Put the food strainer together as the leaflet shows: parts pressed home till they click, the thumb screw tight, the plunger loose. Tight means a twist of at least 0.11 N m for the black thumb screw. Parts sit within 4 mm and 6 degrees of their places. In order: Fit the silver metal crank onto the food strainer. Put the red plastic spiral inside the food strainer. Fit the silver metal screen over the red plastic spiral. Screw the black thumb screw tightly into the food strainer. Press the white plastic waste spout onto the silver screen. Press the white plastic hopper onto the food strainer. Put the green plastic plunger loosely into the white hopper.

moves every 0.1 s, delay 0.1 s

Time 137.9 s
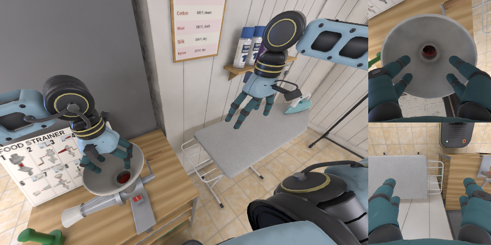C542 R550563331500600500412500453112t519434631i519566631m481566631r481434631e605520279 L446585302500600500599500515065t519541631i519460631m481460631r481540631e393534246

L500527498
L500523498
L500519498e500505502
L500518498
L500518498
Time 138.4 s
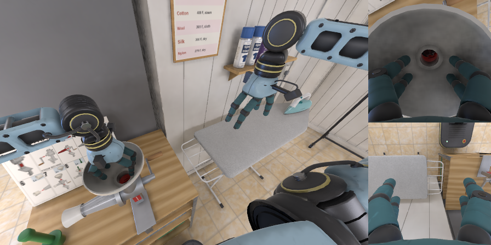C542 R550563331500600500412500453112t519434631i519566631m481566631r481434631e605520279 L446596301500600500599500515065t519541631i519460631m481460631r481540631e392538247

L499519498
L499520499
L500523499
L500521499t500504501r500505501
Lt500507501i500494501m500494501r500509501
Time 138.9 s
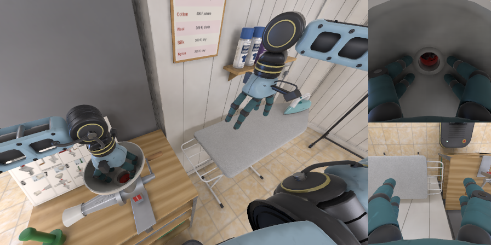C542 R550564331500600500412500453112t519434631i519566631m481566631r481434631e605521280 L446602302500600501599500515055t518535630i519464631m481464630r481534630e391540249

Lt501510501i500492501m500491501r500512502
L499501501500500500500t501505501i500498501m500497501r500507502
Lr500508502
R499500501 Lt501505501m500496501
Li500497501m500496501
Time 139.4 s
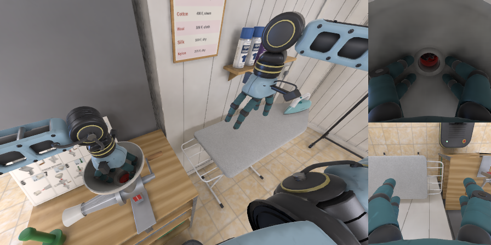C542 R550564331500600500412500453112t519434631i519566631m481566631r481434631e605520280 L446602302501600501599499515051t518534631i519466631m481467631r481532631e391541248

Lt502504501m500495501r500508501
hold
L500501501
L500500500m500494501
L500499500r500509501
L500498499
Li500495500
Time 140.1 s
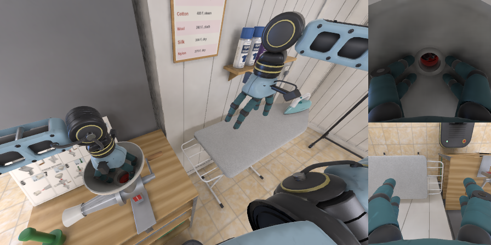C542 R550564331500600500412500453112t519434631i519566631m481566631r481434631e605520280 L446602302501600501599499515051t519534632i519467631m481467632r481533631e391540248

L500495498m500493500
L500490499r500508500
L500480499
L500471499t500501499i500501499m500500499r500502499
L500464498499500501500t499485497i500523495m500524495r500476495
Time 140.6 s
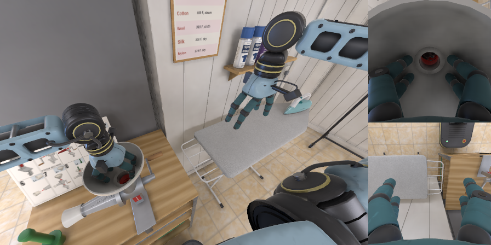C542 R550564331500600500412500453112t519434631i519566631m481566631r481434631e605520279 L446599301501600501599499515058t520538632i519463631m481462632r481540632e391539247

L500462499t499469491i500545483m500546483r500453483
L500468499t499499500i500499500m500501500r500497500
L500477499i500486503
L499487498
hold
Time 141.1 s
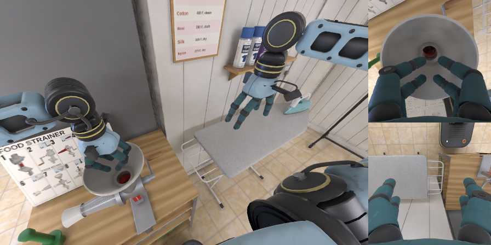C542 R550564331500600500412500453112t519434631i519566631m481566631r481434631e605520279 L446585302500600500599500515031t519527630i519480629m481480629r481521629e393534246

Lt500502500
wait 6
L499500498
hold
hold
L499496498500499500500t500495500i500505500m500505500r500495500
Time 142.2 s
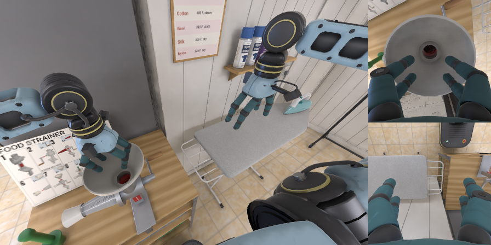C542 R550564331500600500412500453112t519434631i519566631m481566631r481434631e605520279 L446584301500600500599500515051t519534631i519466631m481467631r481534631e393533246

L498492498500498500500
L491487495500496500500t500495500
L482482491500492500500t500491498i500515497m500515497r500485497
L468477485500488500500t500499500i500502500m500502500r500498500
L455474479500484500500i500499500m500499500r500501500e481493465
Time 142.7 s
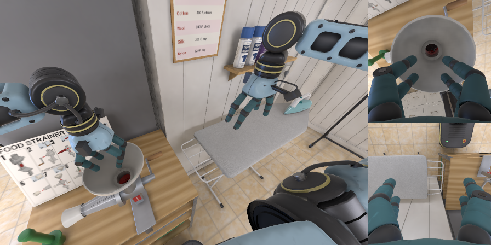C542 R550564331500600500412500453112t519434631i519566631m481566631r481434631e605520279 L443580300500600500598500519039t519528631i519472631m481473631r481528631e391532244

L445477474500481500500e478496457
L440484471500479500500e477502453
L440497470500479500500e478509452
L442510469499480500500e480515452
L444525469499481501500e483520453
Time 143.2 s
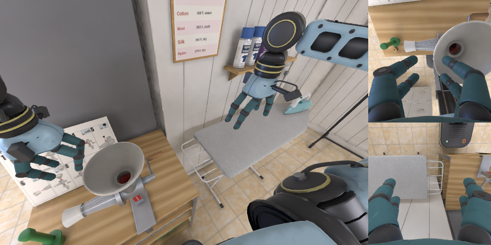C542 R550564331500600500412500453112t519434631i519566631m481566631r481434631e605521279 L422573291500600501590499545040t519528631i519472631m481472631r481528631e382532226

L446536469499482501500
L449545469499483501500
L452551470499485501500
L454554471500486501500
L456555472500487501500
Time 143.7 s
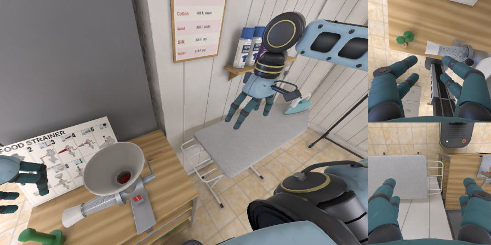C542 R550564331500600500412500453112t519434631i519566631m481566631r481434631e606521280 L399587279500600500575500566040t519528631i519472631m481472631r481528631e376542206

L457555473500487501500
L459555474500487501500
L465551478500487501500
L471545483500488501500
L481534489500490501500
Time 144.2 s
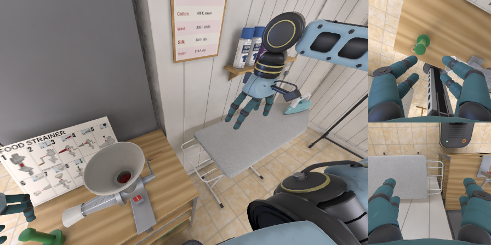C542 R550564331500600500412500453112t519434631i519566631m481566631r481434631e606521280 L381610269500600500561500579040t519528631i519472631m481472631r481528631e377551192

L490524493500492501500
L496513496
hold
hold
hold
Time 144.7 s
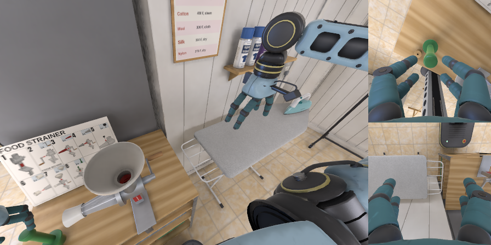C542 R550564331500600500412500453112t519434631i519566631m481566631r481434631e606520280 L376621266500600500552501585040t519528631i519472631m481472631r481528631e377554190

hold
hold
L501499500
L502499501
hold
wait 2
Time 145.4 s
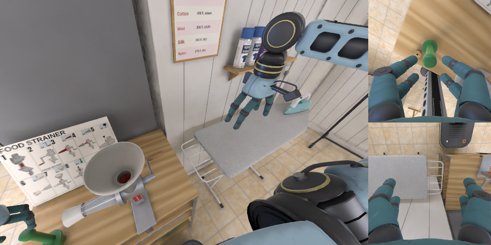C542 R550564331500600500412500453112t519434631i519566631m481566631r481434631e606520280 L376621266499600500552501585040t519528631i519472631m481472631r481528631e377553190

hold
L501504499t500495500i500505500m500504500r500495500
L501510499
L500521499500500499500t500495500m500504500r500495500
L500529498t500495500i500505500m500504500r500495500
L500531499t500495500i500505500m500504500r500495500
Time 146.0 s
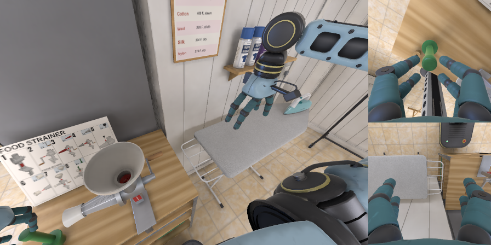C542 R550564331500600500412500453112t519434631i519566631m481566631r481434631e605520280 L376625266500600500552500586031t519523631i519476631m481476631r481524631e377554191

L501528499t500495500m500504500r500495500e498502506
L501521499501500500500t500495500i500505500m500504500r500495500e499501505
L501515498t500495500i500505500m500504500r500495500e499500503
L501509498t500495500m500504500r500495500
Lt500495500i500505500m500504500r500495500
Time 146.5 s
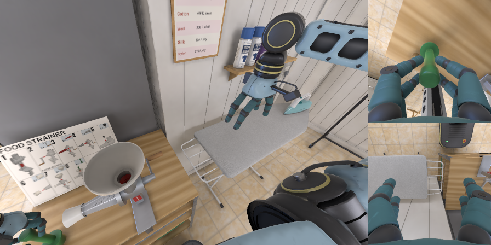C542 R550564331500600500412500453112t519434631i519566631m481566631r481434631e606520280 L376635266501600500552500585017t519516631i519483631m481481631r481517631e377555193

Lt500495500i500505500m500504500r500495500
Lt500495500m500504500r500495500
Lt500495500i500505500m500501500r500495500
Lt500495500i500505500m500498500r500495500
Lt500495500r500495500
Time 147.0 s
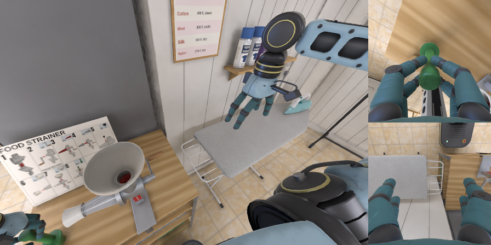C542 R550564331500600500412500453112t519434631i519566631m481566631r481434631e606520280 L376636266500600500552500585003t519509631i519489631m481485631r481510631e377555194

Li500505500r500495500
Li500505500r500496500
Lt500495498i500507497m500507498r500494497
Lt500481489i500528483m500529486r500474483
Lt500469477i500542462m500545467r500460463
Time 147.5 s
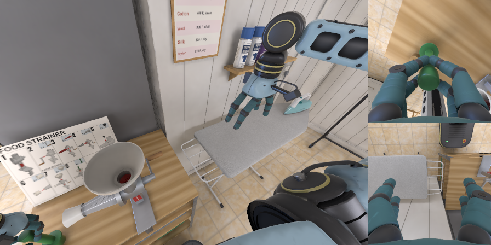C542 R550564331500600500412500453112t519434631i519566631m481566631r481434631e606520280 L376636266500600500552500585000t519505631i519493631m481486630r481503630e377555194

Lt500465470i500546450m500545458r500459454
Li500546451m500543460
Lt500467472
Lt500468473r500460455
L500496500
L500491500
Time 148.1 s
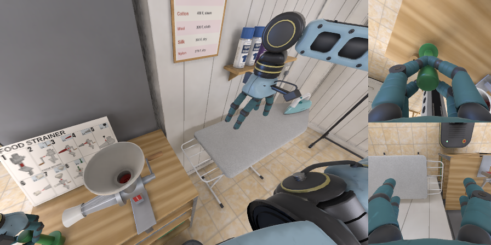C542 R550564331500600500412500453112t519434631i519566631m481566631r481434631e606520280 L376636266500600500552500585000t519502629i519494631m481492628r481500628e377555193

L500480500500502500500
L500466502500504500500
L500451505500506500500
L501438508500507500500
L504430511500507500500
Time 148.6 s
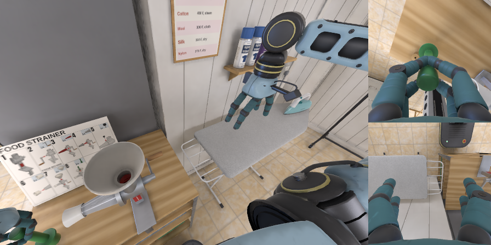C542 R550564331500600500412500453112t519434631i519566631m481566631r481434631e606520280 L376626267500600500555500584000t519502629i519494631m481492628r481500628e377554192

L508426513500507500500
L512426514500507500500
L517426515499507500500e499477521
L522427516499507500500
L526428517499507500500
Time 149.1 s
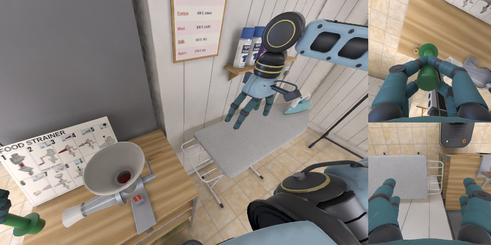C542 R550564331500600500412500453112t519434631i519566631m481566631r481434631e606520280 L379596273500600501563499577000t519502629i519494631m481492628r481500628e377548196

L531430518500507500500
L535433519500507499500
L540436519500507499500
L545440520500507500500e512467538
L550444521500507500500e518460537
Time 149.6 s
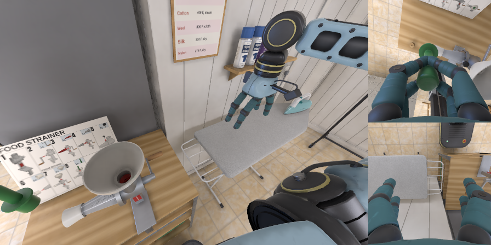C542 R550563331500600500412500453112t519434631i519566631m481566631r481434631e606520280 L392566280500600500571499571000t519502629i519494631m481492628r481500628e378536209

L554449521500507500500e525453534
L558455521500508500500e529455533
L562463522500508500500e532461535
L564474522500508499500e535466533
L563487522500507499500e534473531
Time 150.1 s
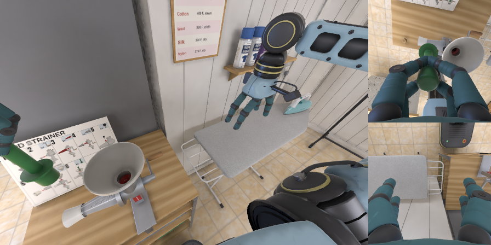C542 R550564331500600500412500453112t519434631i519566631m481566631r481434631e605521279 L415546290500600500578500562000t519502629i519494631m481492628r481500628e388519224

L558501520501507499500e528483528
L552515517501506499500e521492527
L543529514501506499500e514501524
L534542512500506499500
L525550509500505499500
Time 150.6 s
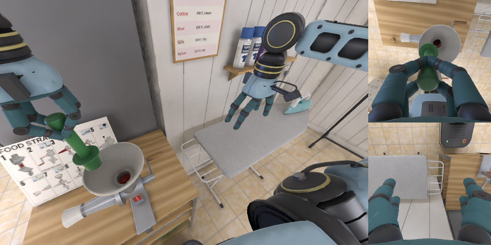C542 R550564331500600500412500453112t519434631i519566631m481566631r481434631e605521279 L439547299500600500584501554000t519502629i519494631m481492628r481500628e399511236

L516552506501505499500
L508546502501504499500
L503534499
L500521498
L500510498
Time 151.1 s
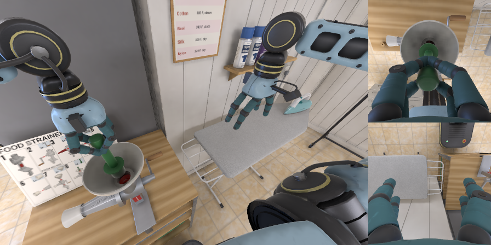C542 R550564331500600500412500453112t519434631i519566631m481566631r481434631e605520279 L446566302500600500587500548000t519502629i519494631m481492628r481500628e399517241

hold
hold
hold
hold
hold
hold
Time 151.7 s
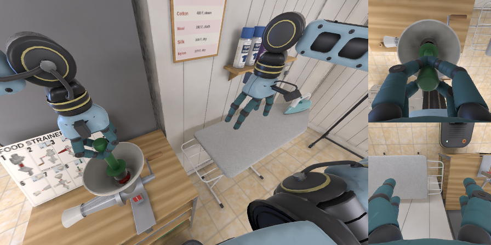C542 R550564331500600500412500453112t519434631i519566631m481566631r481434631e605521279 L446569302500600500588500548000t519502629i519494631m481492628r481500628e398518242

L499500497
L498500497
hold
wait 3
L501501499
L502503499501501499500
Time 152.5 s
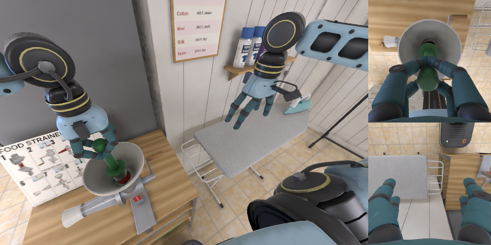C542 R550564331500600500412500453112t519434631i519566631m481566631r481434631e605520279 L446569301500600500588500548000t519502629i519494631m481492628r481500628e398518241

L501508499
L500514499
L500521498e498504502
L500527498
L500529498
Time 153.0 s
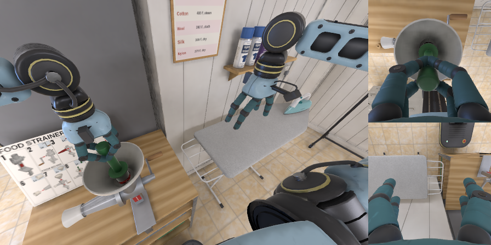C542 R550564331500600500412500453112t519434631i519566631m481566631r481434631e605521279 L446573302501600501588499547000t519502629i519494631m481492628r481500628e397519242

L500527498
L499522498
L499516498
L499510498
hold
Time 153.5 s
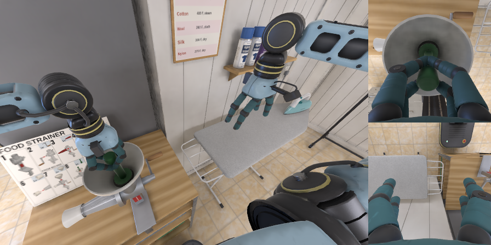C542 R550564331500600500412500453112t519434631i519566631m481566631r481434631e605521279 L446584302501600500588499548000t519502629i519494631m481492628r481500628e396523243

hold
hold
Lt500469474i500545452m500541461r500460456
L500500498500501500500t500481486i500534471m500531477r500472475
Lt500510500i500502495m500500498r500504498
Lt500531503i500472501m500474503r500534503
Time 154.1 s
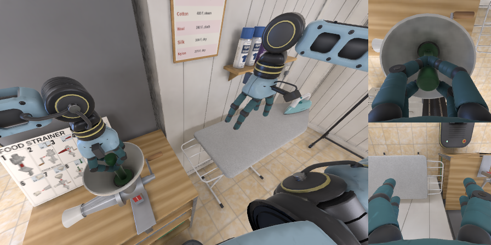C542 R550564331500600500412500453112t519434631i519566631m481566631r481434631e605521279 L446586302501600501588499547000t519503629i519494630m481491628r481501628e396523243

Lt500533502i500465501m500471503r500539502
L499499499i500468503m500473503r500533503
Lt500513499i500483500r500517500
Li500495500
hold
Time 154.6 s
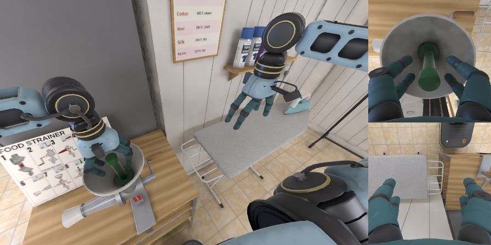C542 R550564331500600500412500453112t519434631i519566631m481566631r481434631e605521279 L446585302501600501588499547059t519537631i519462631m481464631r481537631e396523244

L500499498
L500494498
L500488498500499500500
L499476498
L499464498
L499453496
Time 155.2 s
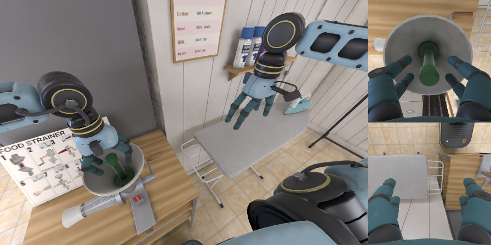C542 R550564331500600500412500453112t519434631i519566631m481566631r481434631e605521279 L446582302501600500588499547060t519538631i519462631m481462631r481538631e396522243

L497447494e507481490
L494446487
L489450481
L485458474
L483468470
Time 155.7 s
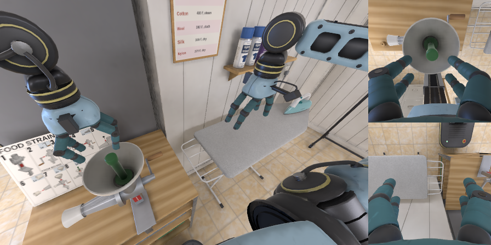C542 R550564331500600500412500453112t519434631i519566631m481566631r481434631e605521279 L444561299501600501588499548060t519538631i519462631m481462631r481538631e397515238

L485479473
L488487479
hold
L497498494
hold
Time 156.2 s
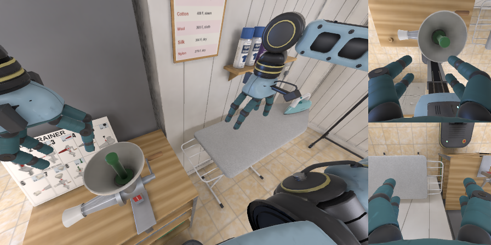C542 R550564331500600500412500453112t519434631i519566631m481566631r481434631e605521280 L439552290501600501588498548060t519538631i519462631m481462631r481538631e394514230

hold
hold
hold
hold
hold
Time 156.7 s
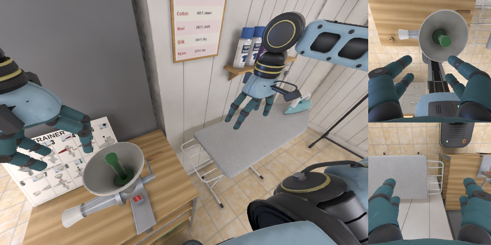C542 R550564331500600500412500453112t519434631i519566631m481566631r481434631e605521279 L439552289501600500588499548060t519538631i519462631m481462631r481538631e393514229

hold
hold
hold
hold
